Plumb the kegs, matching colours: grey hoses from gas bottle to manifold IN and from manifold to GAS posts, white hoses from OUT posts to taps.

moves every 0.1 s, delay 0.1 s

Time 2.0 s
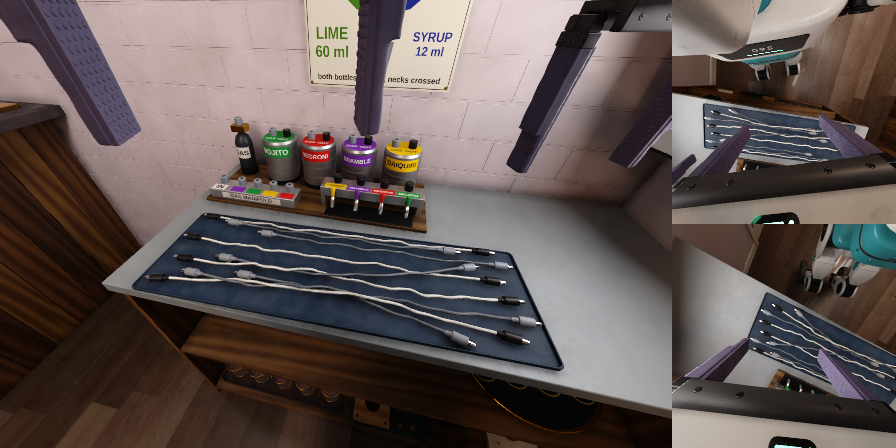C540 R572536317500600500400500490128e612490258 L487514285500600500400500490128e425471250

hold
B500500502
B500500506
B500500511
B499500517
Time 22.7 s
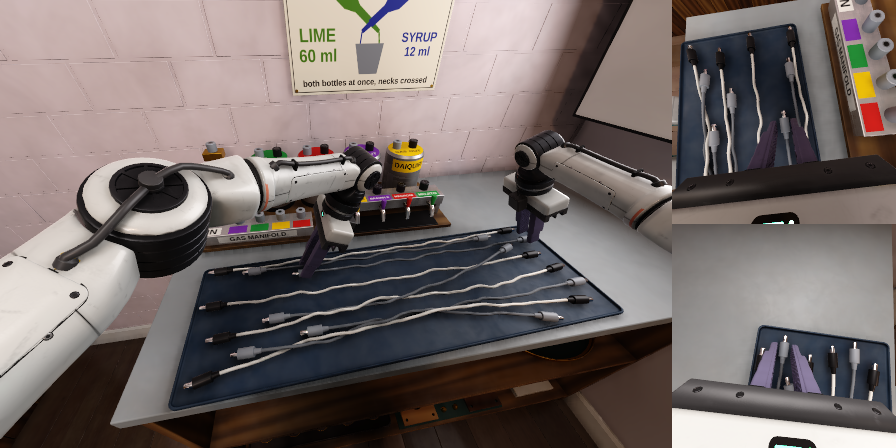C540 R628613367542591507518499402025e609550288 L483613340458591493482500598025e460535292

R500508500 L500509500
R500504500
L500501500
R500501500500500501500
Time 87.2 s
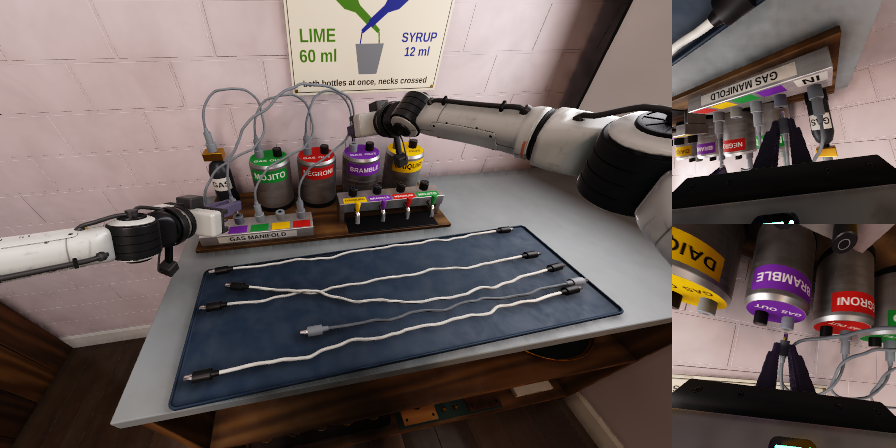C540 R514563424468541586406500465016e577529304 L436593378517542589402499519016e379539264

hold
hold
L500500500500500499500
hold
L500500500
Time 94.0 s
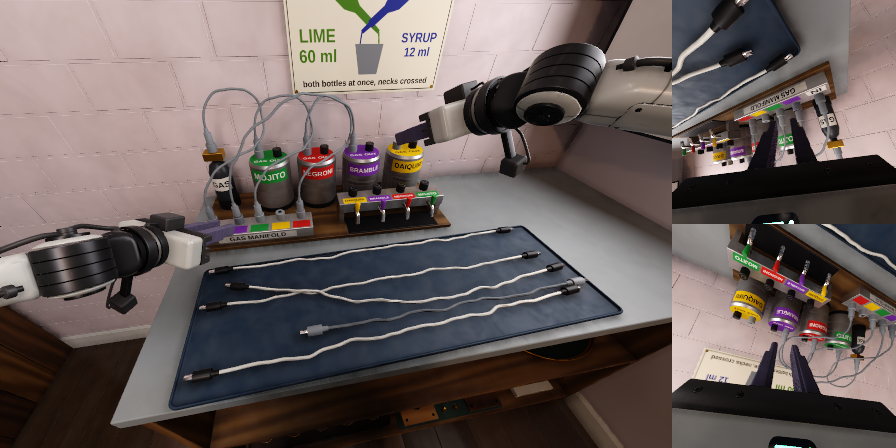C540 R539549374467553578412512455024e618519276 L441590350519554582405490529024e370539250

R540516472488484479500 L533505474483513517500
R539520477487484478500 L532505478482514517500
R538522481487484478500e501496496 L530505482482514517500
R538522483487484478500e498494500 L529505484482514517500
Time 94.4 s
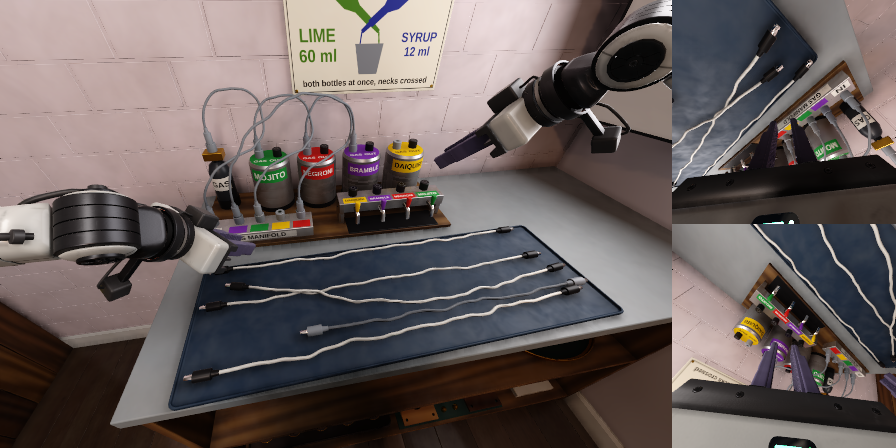C540 R556556362471575560431527433024e625519267 L455591339517577562417478551024e377527260

R540521484487484478500e496494503 L530504484483513517500
R540522484487485478500 L530503484483513517500
R540521484488485478500 L529503483482514517500
R540520484488484477500 L528503483482514517500
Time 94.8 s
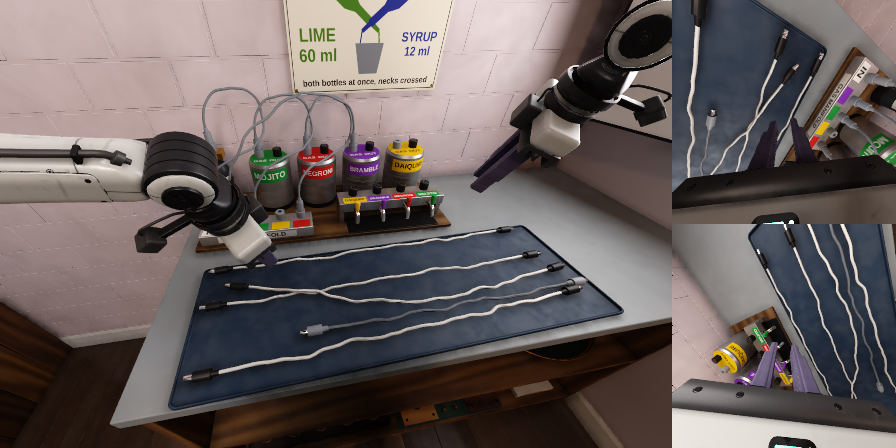C540 R574566355487591538459530414024e624517267 L468593331505593537437474573024e394517275

R541519484488484477500 L527503484483513517500
R541519484488485478500 L527502484484513517500
R541521484489486480500e498498502 L527502484484513516500
R540523484490487482500 L526504483486511514500
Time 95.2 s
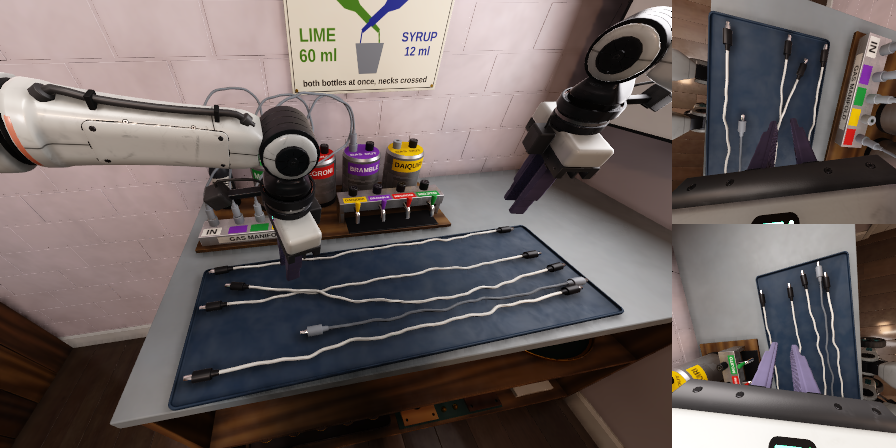C540 R594576347514597519493520402024e622517269 L481594323482598510462483591024e425514289

R538526483492489484500 L525508483488509511500
R537530483494492487500 L524511483491508509500
R536534482494493490500 L523513482493506508500
R535535482495494491500 L523514482494505507500
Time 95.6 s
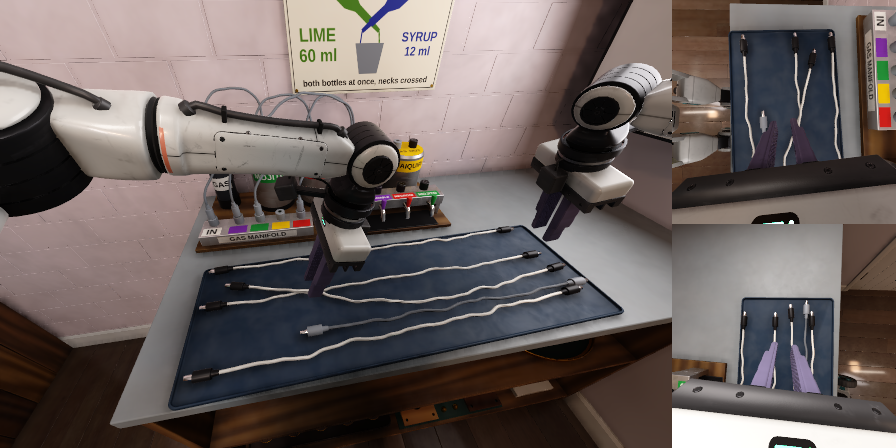C540 R608587340530595512509510401024e625520267 L491597316469595499475492596024e441517291

R533535482496495492500 L522514483494505506500
R529531485497495494500e510521488 L519513485495504505500
R523526488497496495500e508520490 L515512488496503503500
R515520492498498496500 L510510492498502502500
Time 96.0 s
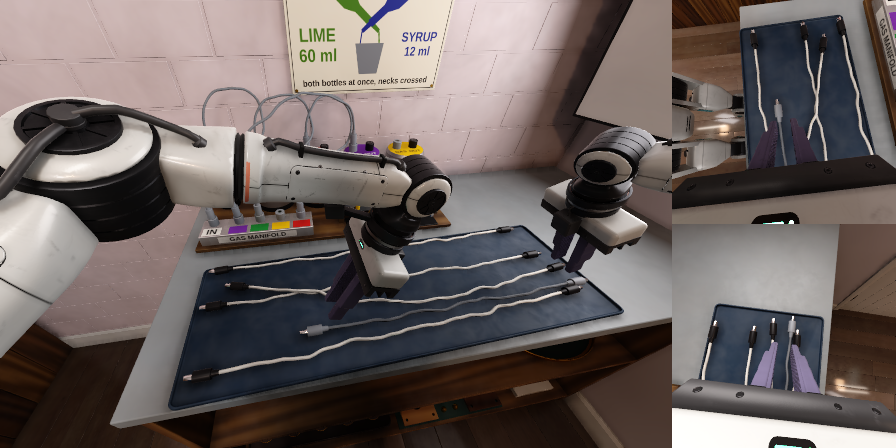C540 R623602332540591509518501402024e630530260 L500604309459591493482499598024e458525291

R508514496 L505509495499501501500
R503508498 L502507498
R501505499500500500500 L500505500500500500500
R500503500 L500503501
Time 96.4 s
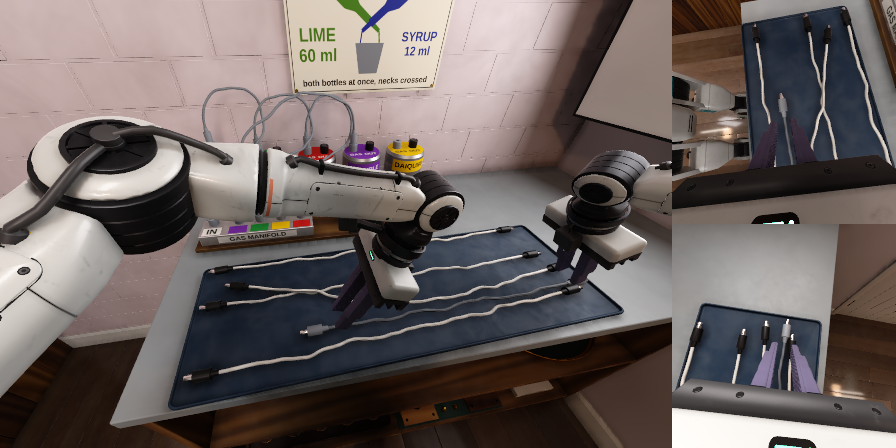C540 R625607331541591508519500402024e631532259 L502607307458591493483500598024e460527291

R500502500 Le502497499
L500501500
hold
hold
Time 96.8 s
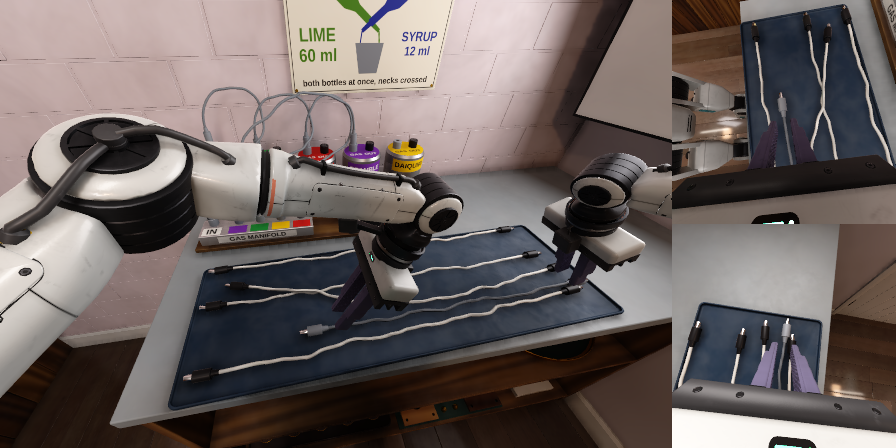C540 R625607331541591508519500402024e631532260 L502607307458591493483500599024e461526291

R511500502
R522501504 L499500500
R528504505500501500500 L492500499
R528505505 L484501497
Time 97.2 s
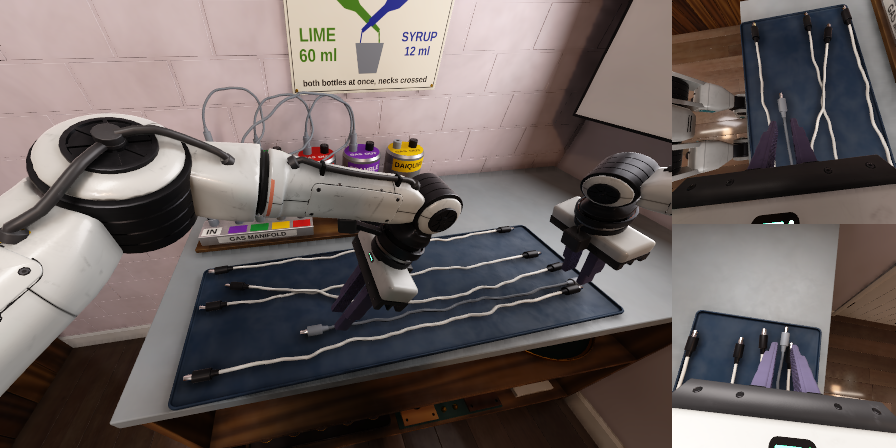C540 R632608332541591508519500402024e632533258 L501607307458591493483500599024e460526291

R521506504500501499500 L479502496
R513508502 L478504496500499500500
R506511501 L483506497
R502512501 L490508498
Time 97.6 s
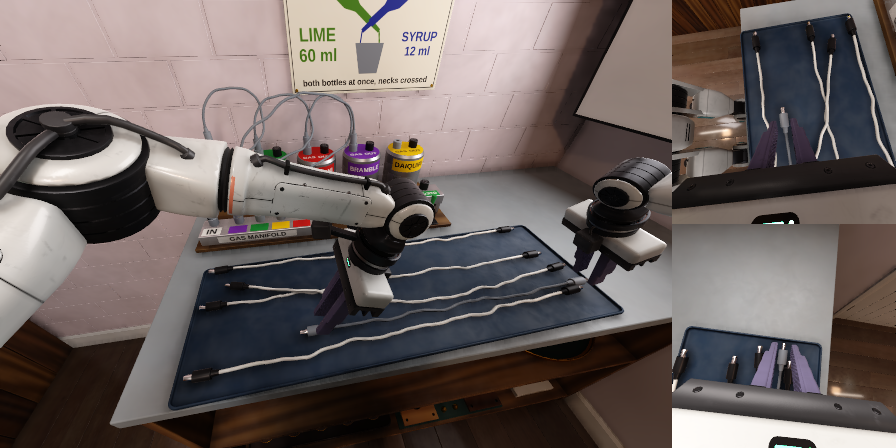C540 R640611333542591507517500402024e632534258 L492609306459591493482500598024e452525292

R500511501 L495511499
R500509500 L498513500
L500512500
L501509500
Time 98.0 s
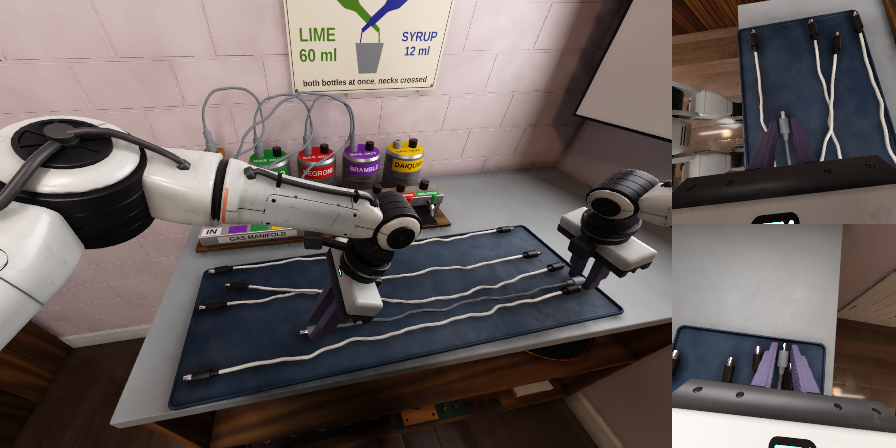C540 R640615333542590507517500402024e632535259 L490614305458591493482500598024e450527293

R499500500
hold
hold
R497500499
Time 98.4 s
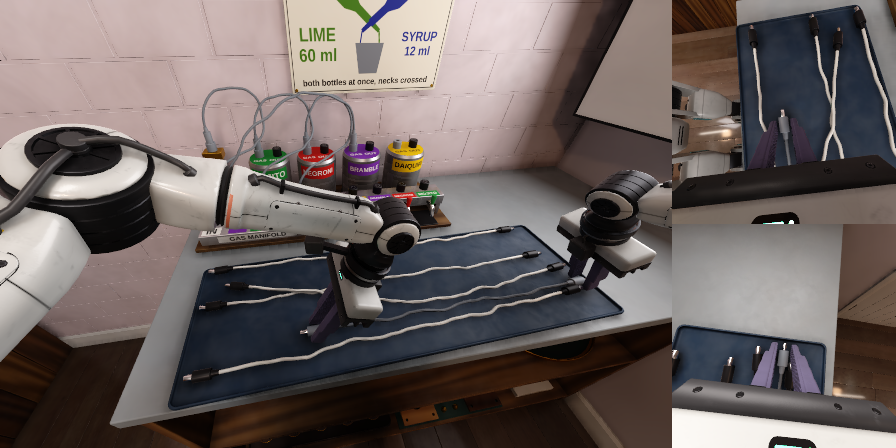C540 R640615333542590508517500402024e632535259 L491615306458591493482500598024e450529293

R492500498
R488500498
R491500498
R496500499
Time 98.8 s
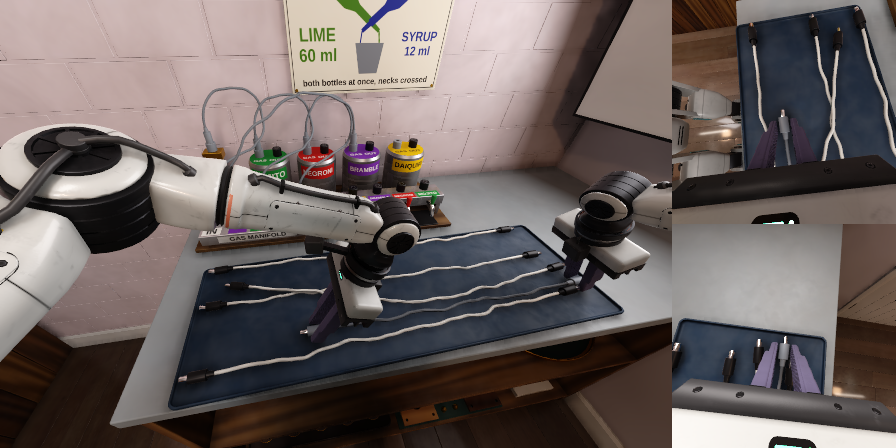C540 R636615333542590508518500402024e632535259 L491615306458591493482500598024e450529293

R499500500
R499500500500500500476 L500500500500500500476
hold
hold
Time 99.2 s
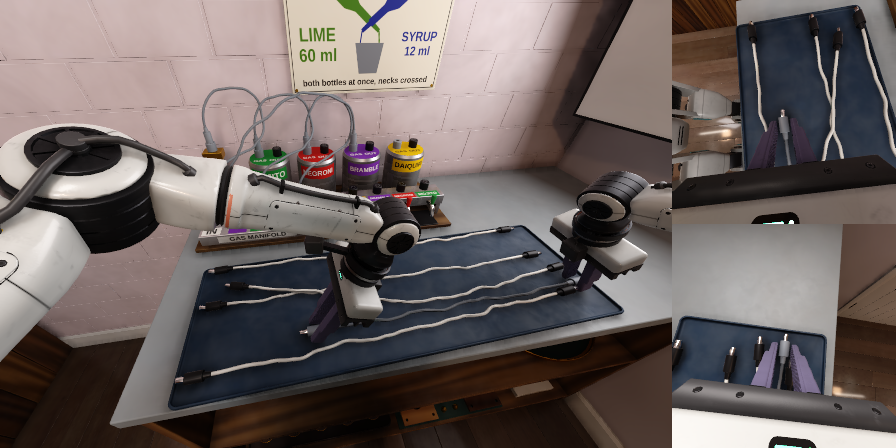C540 R635615333542590508518500402024e631535259 L491615306458591493482500598024e450529293

hold
hold
hold
hold
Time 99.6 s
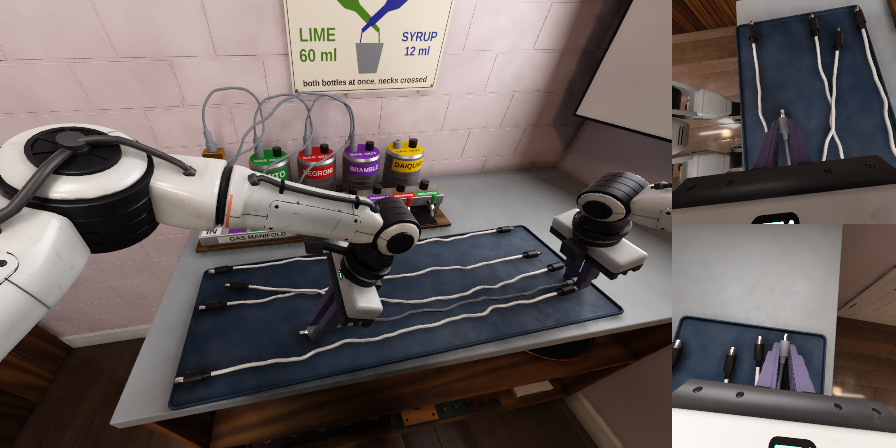C540 R636615333542590508518500402016e631535259 L491615306458591493482500598016e450529293

hold
R499496500 L501495500
R497490500500500501500 L502489501e501490498
R493480502500502503500 L502481502501498498500
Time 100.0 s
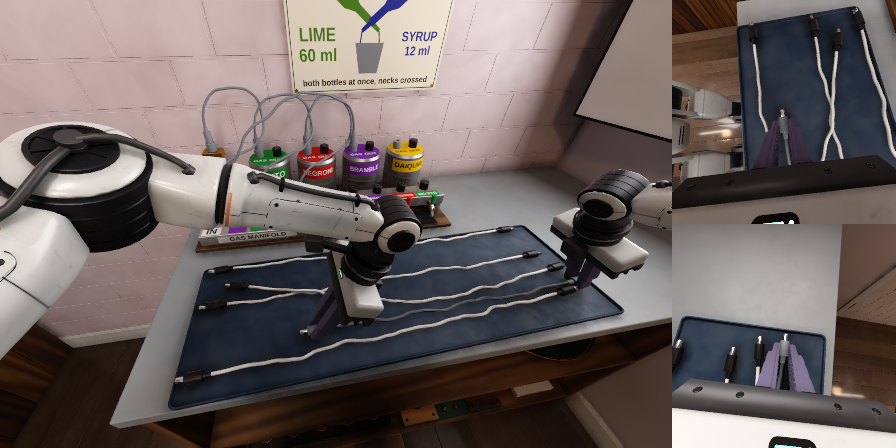C540 R635614332542590508518500402016e631535259 L491614306458591493482500598016e450528293

R488471505500506505500 L501474504502495496500
R482462510501510507500 L497469507503492493500
R478456515502514510500 L493466510504489490500
R474453518503518513500 L489465512506486488500
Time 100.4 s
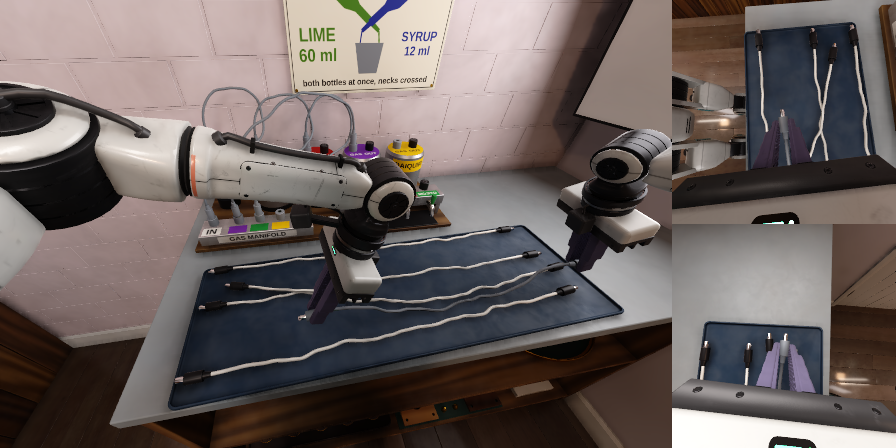C540 R629600336534594505506503400016e630532261 L490602308467594493473498596016e445521292

R471452521503520515500 L487465513507484487500e456478490
R471452522503520516500 L486466514507483486500e456480487
R471451523504520516500 L486466515507483486500
R470452523504520516500 L486466515508484486500
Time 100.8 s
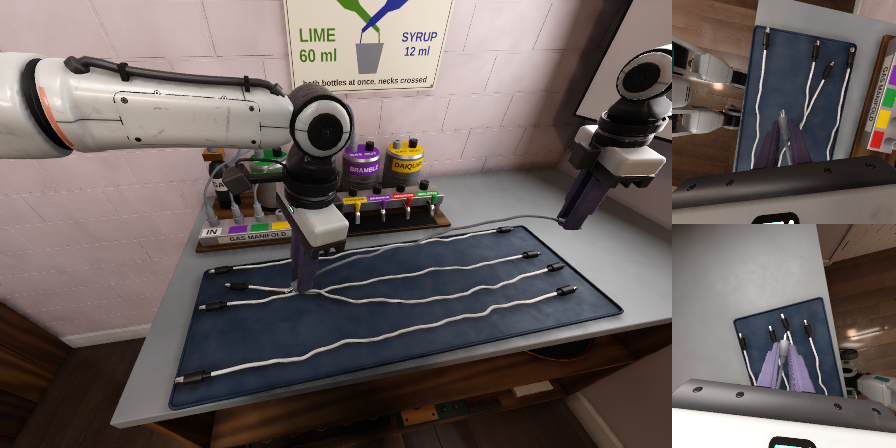C540 R617579345513599502475505403016e624524270 L485587314488599498450496586016e426512288

R469454524504520516500 L486467515509484487500
R467460526506520515500 L485472516510484487500
R464467527509519514500e489488508 L483478517511485487500
R461474529512518514500e497493500 L482485518513486488500
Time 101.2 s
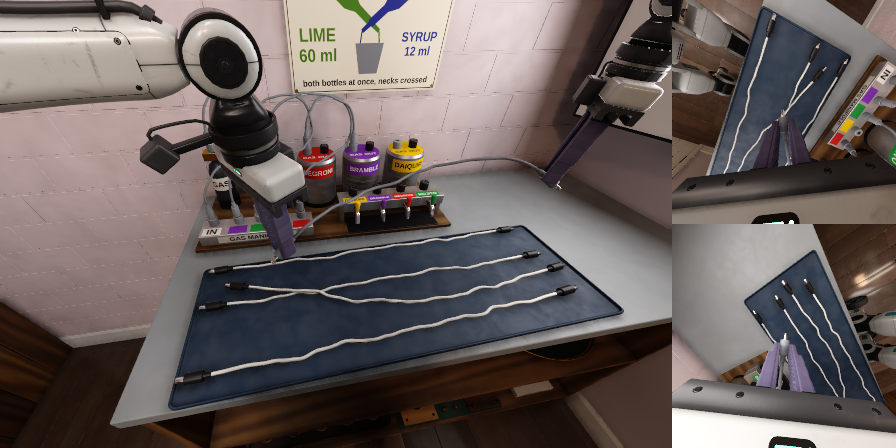C540 R603560356490599510446503416016e616518278 L478573321508599512430497571016e408509281

R458480530514517514500e502499497 L481490518515486490500
R457484530515517513500e505502495 L479493519517486491500
R456485531516517513500 L478493520518486491500
R456485531517517513500 L478493519517486490500
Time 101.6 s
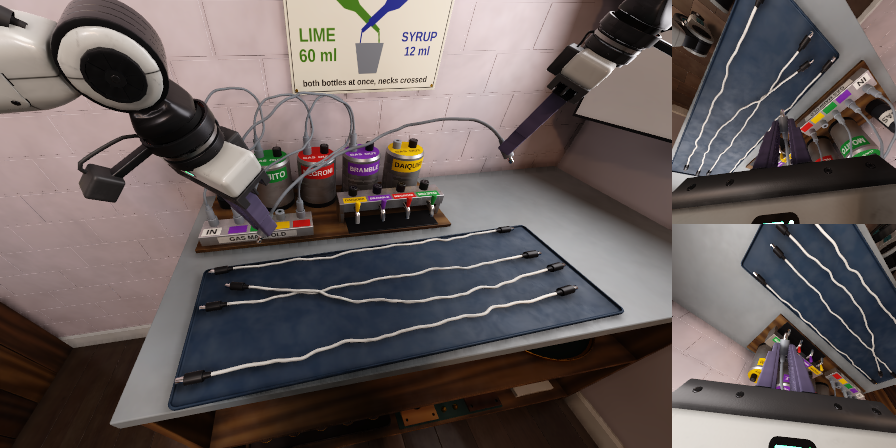C540 R584551369478591534425506434016e615516278 L469569329518591537416495553016e392510271

R457486531516517513500 L479494519517487490500
R459487531516517513500 L480496520517487491500e479510480
R461489533516516512500 L481498521517487492500
R467496535516513511500 L486505526517489492500
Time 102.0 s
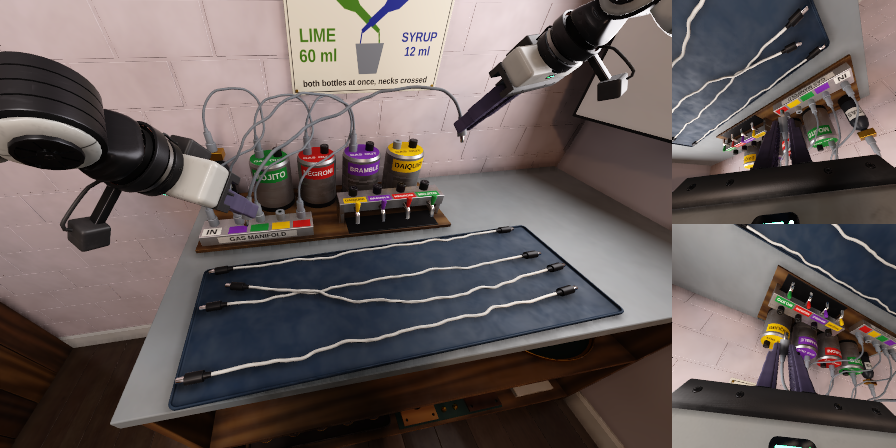C540 R564545385474573564409503460016e615518279 L459567339520572566405497531016e380516260

R473504539516510509500e491505511 L492514533517492493500
R480513543516508507500e489508514 L499522540516494495500
R484518545515506506500e486513517 L504528543516495496500
R488522544513504504500e483516519 L508531544514497497500
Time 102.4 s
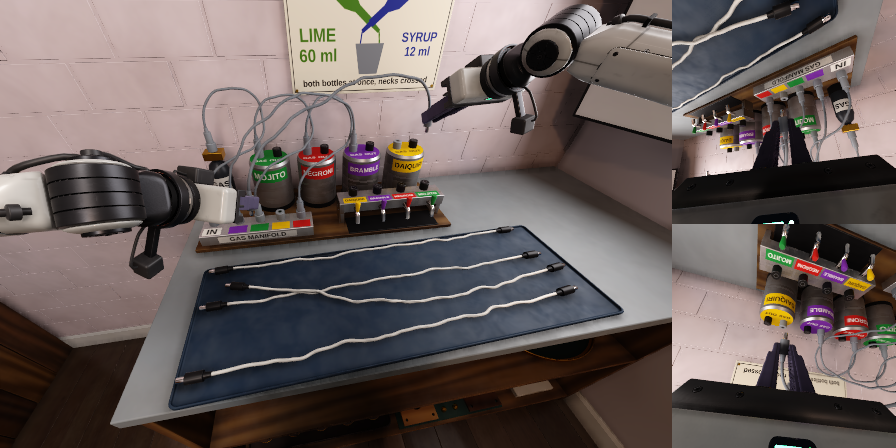C540 R554547401476555580404500471016e612520283 L458574353518555581402500522016e379524263

R490522541511503503500e480518521 L508530542511498498500
R492520538508502502500e478515519 L507524539508499498500
R493518534505501501500 L506519535506499499500
R494515529503501500500 L505515530
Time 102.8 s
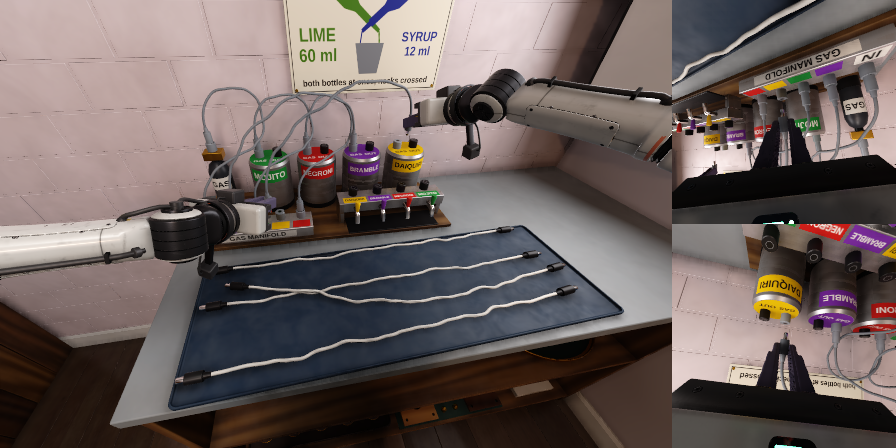C540 R549557420476542588403499474016e600528294 L462587372517541589402500519016e388540274

R496513525 L504512525
R497510518 L503509519
R498508512 L502507513e509503507
R499505507 L501505506e505500504
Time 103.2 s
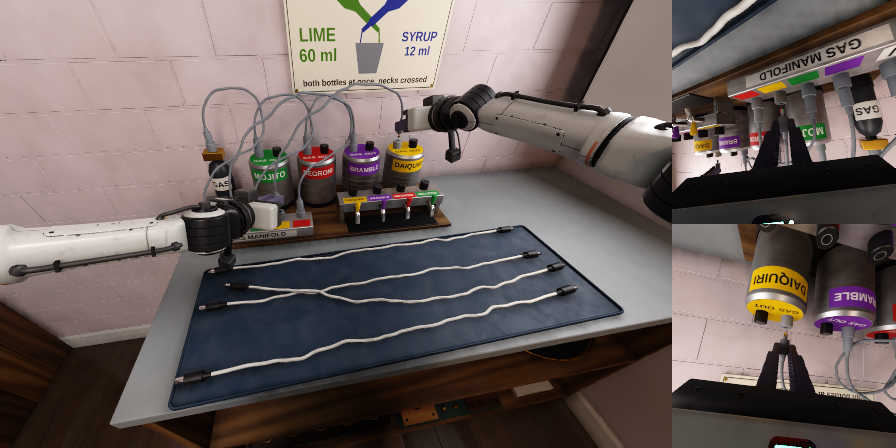C540 R547561427477541588403500475016e593531298 L463591380517541590402500519016e392543278

R501503503 L500503502
R500502500 L500501501
R500501500 L500501500
hold
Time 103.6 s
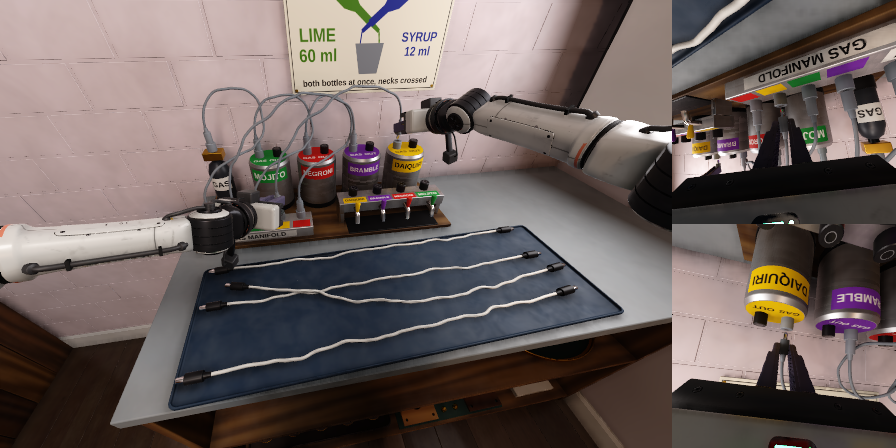C540 R547563429477541588403500475016e591532300 L463592382517541590402500519016e394543279

hold
hold
R500500499 L500501500
R501501499499500499500 L500502500500500499500
L500503500
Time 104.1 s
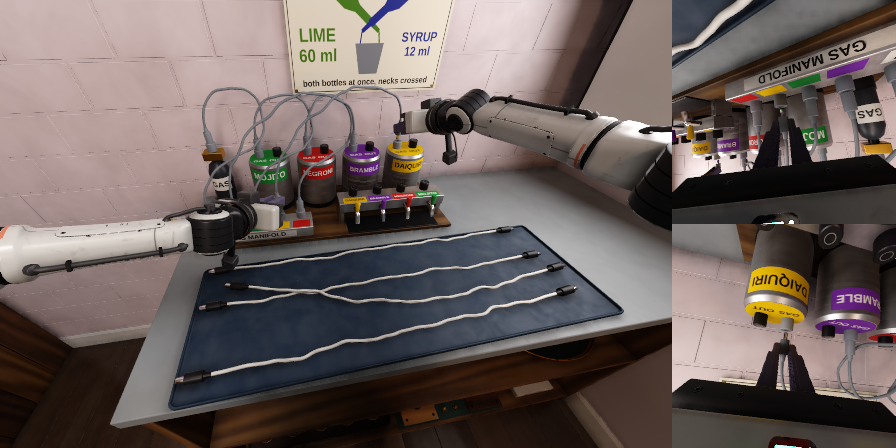C540 R547563429477541588403500475016e591532300 L463593382517541590402500519016e394543279

R500502500 L500503500
R500505500 L500505500
R500507500 L500507500499500500500
R500511499499500500500 L500508499
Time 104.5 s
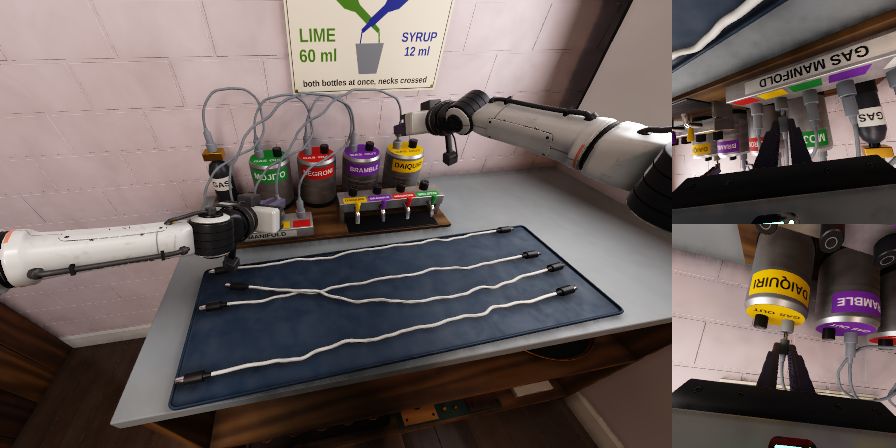C540 R547564429477542588403501475016e591532300 L463595382517541590402501519016e394545279

R500515499497500499500 L500510499498500501500
R500516499 L500511499
hold
hold
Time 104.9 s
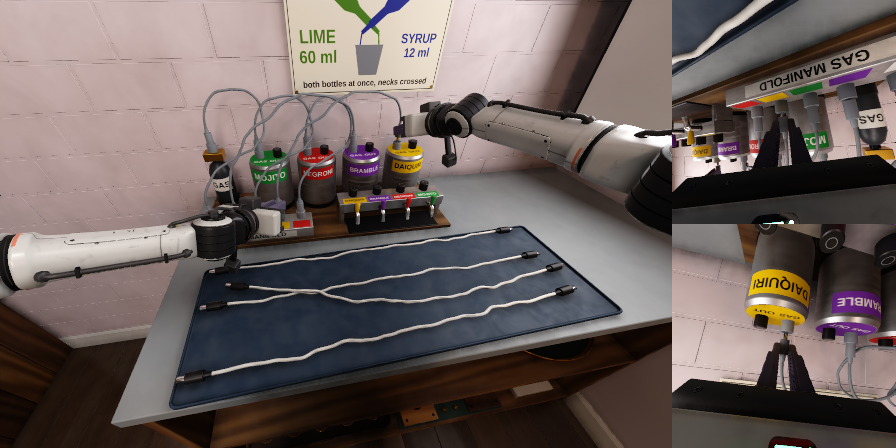C540 R547564429477541588403501475016e591533300 L463596382517541590402500519016e394546280

hold
R500507500497501500500
R500499501498500500500
R499497502499500500500
R499498503
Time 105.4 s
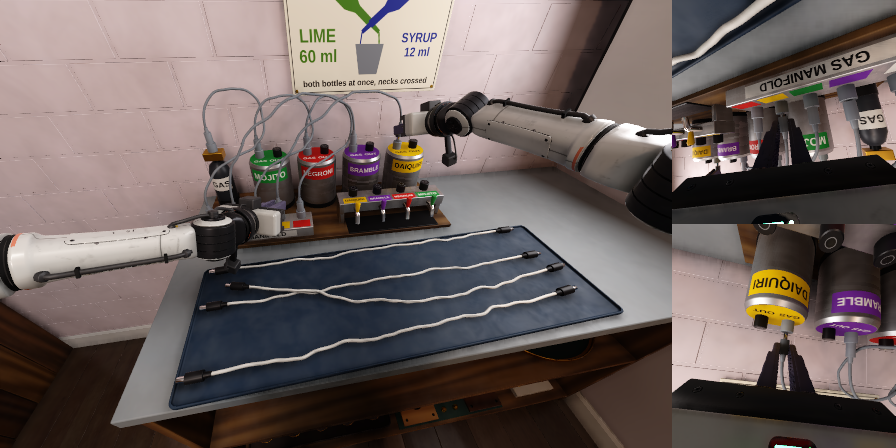C540 R547564429478542588403500475016e591533300 L463596382517541590402500519016e394546279

R499502502
R500507501
R500511500499500500500e498499502
R501515500497500499500e497501501
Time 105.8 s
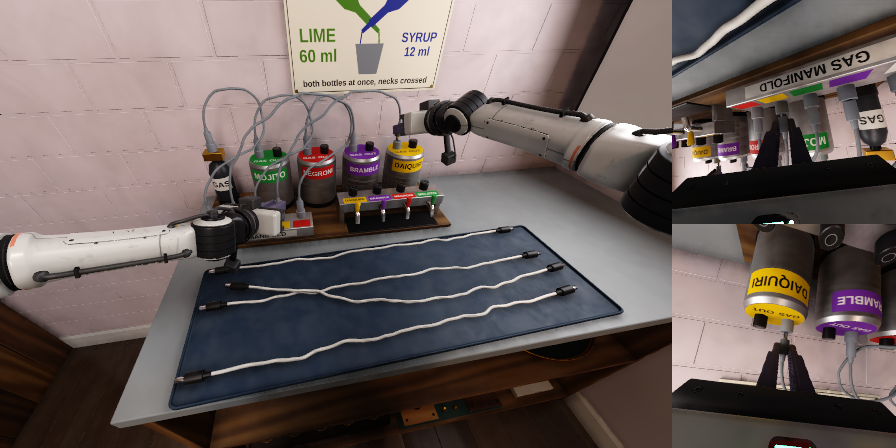C540 R547564429478541588403500475016e590533300 L463596382517541590402500519016e394546279

R501516500e498503500
hold
hold
hold
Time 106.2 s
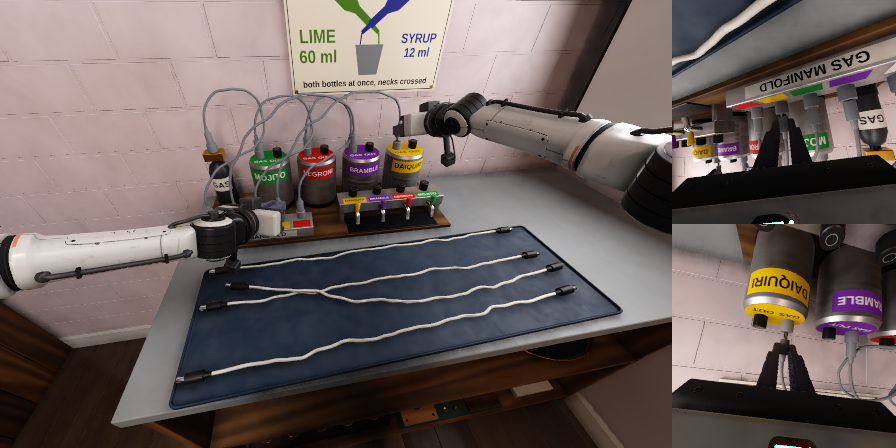C540 R547564430477541588403500475016e590533301 L463596382517541590402500519016e394546280

R501507499498500499500
R501499498
R501497497499500500500
R501498496
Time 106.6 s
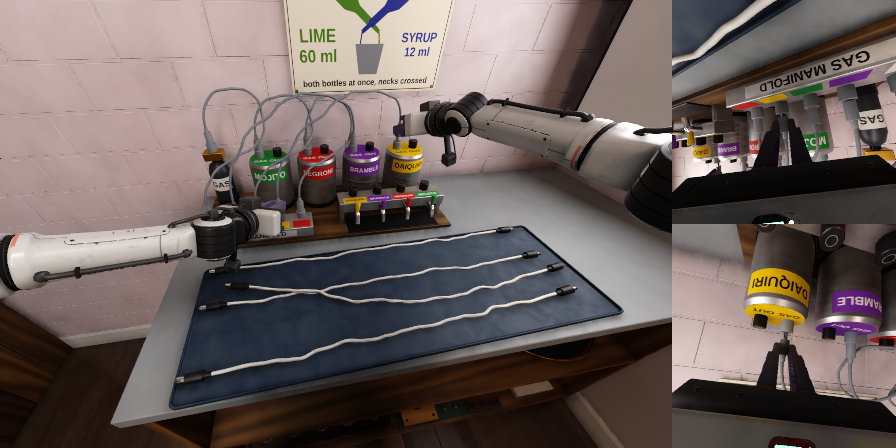C540 R547564429478542588403501475016e590532300 L463596382517541590402500519016e394546279

R501503498500500500500
R501507500
R500511500498500500500
R501513500
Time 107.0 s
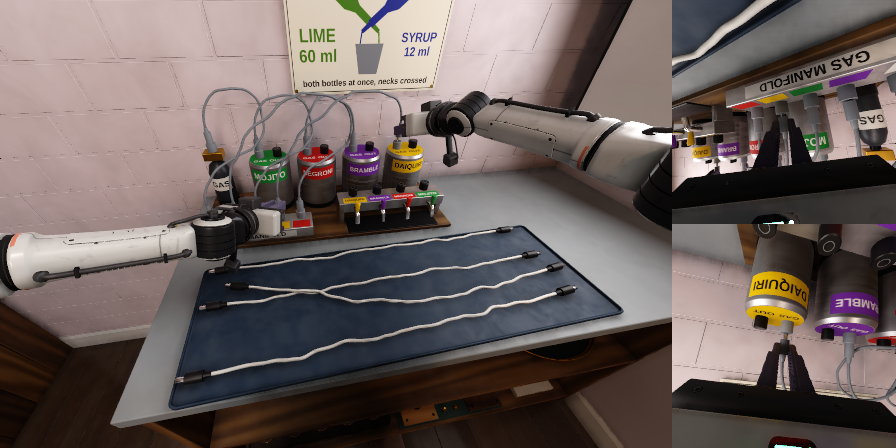C540 R547564428477542588403500475016e592532299 L463596382517541590402500519016e394546279

R501512500498501499500
R501511500
hold
hold
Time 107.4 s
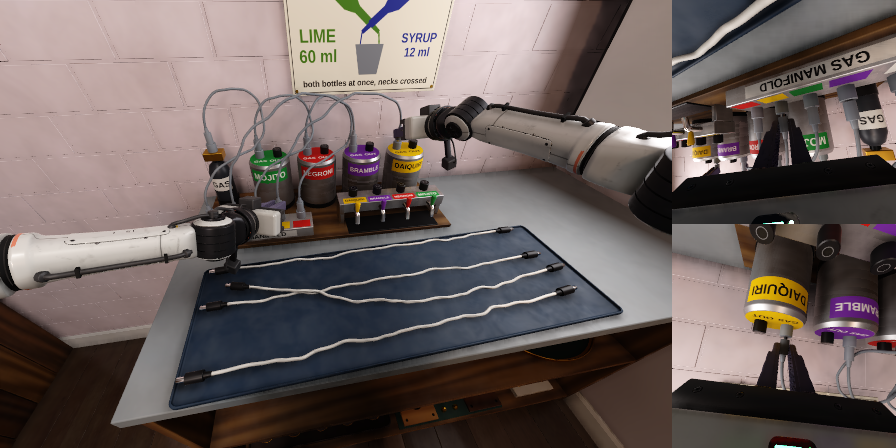C540 R547566428478542588403500476016e592533300 L463596382517541590402500519016e394546279

R501509500495500499500 L500513498496500500500
R501510500493500498500 L499518497495500500500
L499523496495500501500
L499527496494500501500
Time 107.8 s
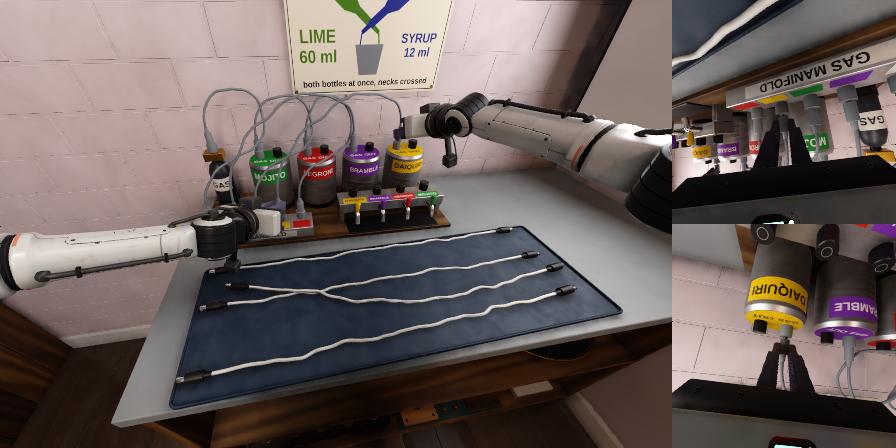C540 R547566428478545587403500475016e590533301 L463597382517541589402500519016e394546280

L499530495492500501500e504500503
R501511500 L499530494e505499504
R501516500496500499500 L499531494e504501503
R501522500495500498500 L499530495e503502502
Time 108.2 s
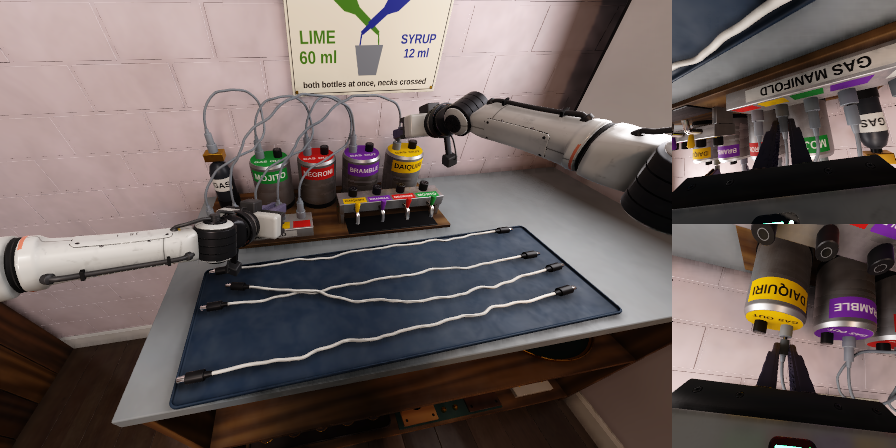C540 R547566429478545587403500475016e590533301 L463598382517541590402500519016e394547280

R501528499493500498500 L499522497493500501500e501499501
R502532499492501498500 L500512498496500500500e501499501
R502537499492501497500 L500506500497500500500
R502537498492501497500 L500501501498500500500
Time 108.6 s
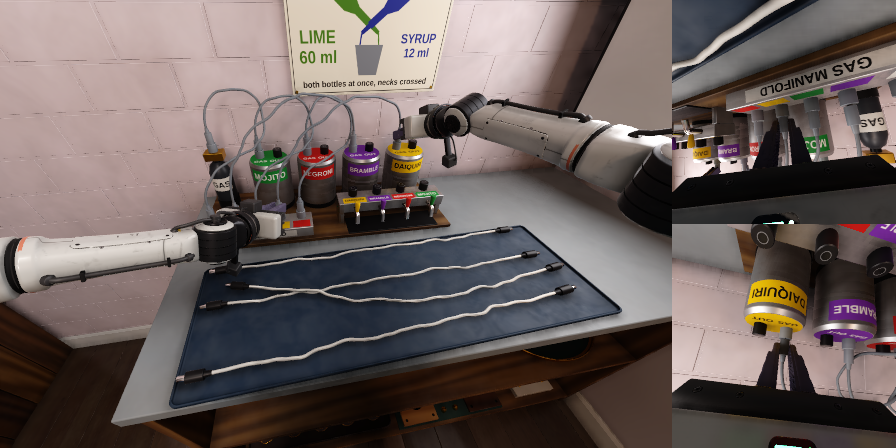C540 R547567429478546586403500475016e589533301 L463598382517540590402500519016e394547280

R503538498 L500500501499500500500
R503536497
R502525498494500498500
R502513499497500499500e500498501
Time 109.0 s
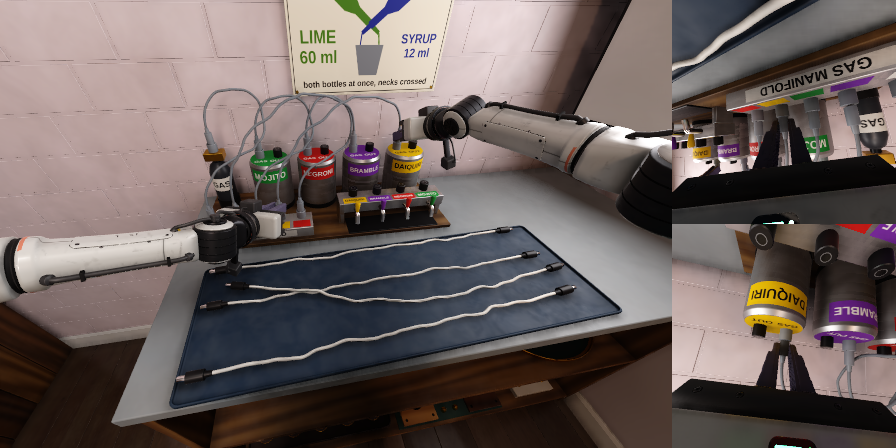C540 R548568429478545586403500475016e590534301 L463598382517540590402501519016e394547280

R501504500499500499500 L500498501
R500497500500500500500 L500497501500500500500
R500495500
L500497501501500500500
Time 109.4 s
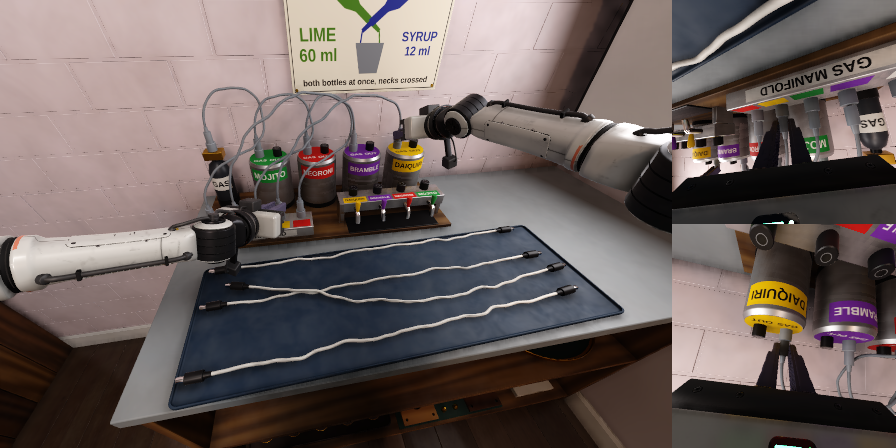C540 R547568428478545586403500475016e590532300 L463597381517541589402501519016e394546279

R500495500501500500500
hold
hold
L500497501501500500511
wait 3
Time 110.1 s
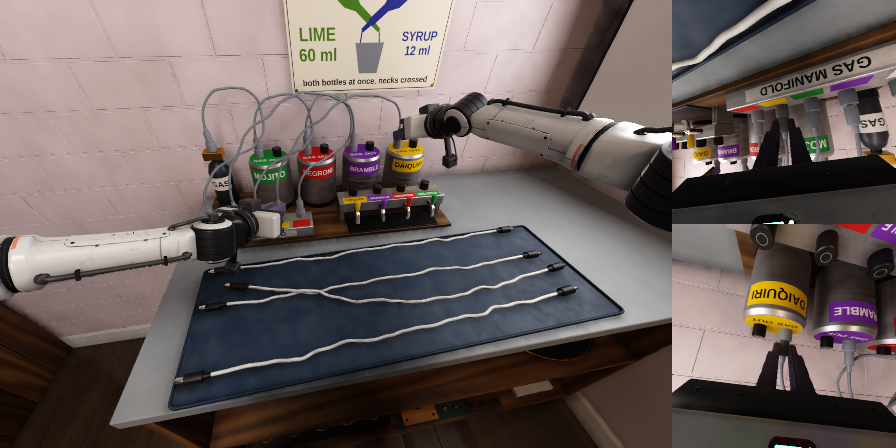C540 R547568428478546586403500475016e590532300 L463598381517541589402501519016e394546278

hold
hold
L500501498
L499498493
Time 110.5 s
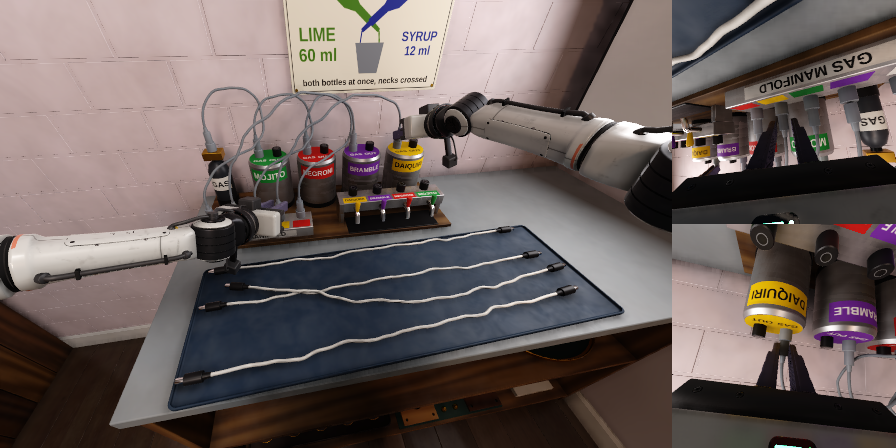C540 R547568428478546586403500475016e590532300 L463597382517541590402500519027e394546278

L497494486
L495489477
L491486470e482490485
L483487470
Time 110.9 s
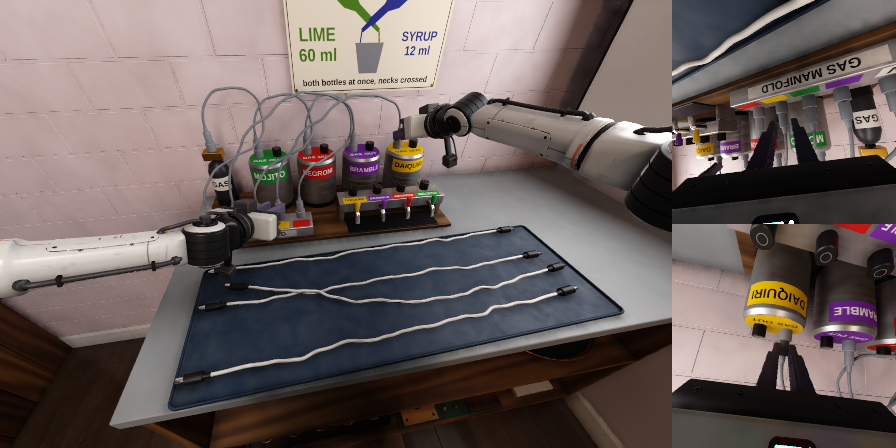C540 R547568428478546586403500475016e590532300 L462594374517541590402501519027e388544274

L474491475
L463495482499500500500
L457497488
L457499493499500500500e479492470
